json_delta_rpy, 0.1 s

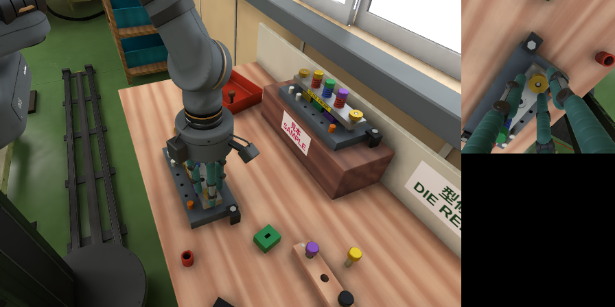R 450 -199 83, 0 0 -100, -18 -98 0, 38. Base. Camera 336 -571 580, 28 65 -70, 92 -39 1

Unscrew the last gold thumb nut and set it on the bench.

{"arm": {"position": {"x": -0.5, "y": 0.3, "z": 0.4}, "rotation": {"roll": 0.0, "pitch": -0.1, "yaw": -2.7}, "grip": 0.17}}
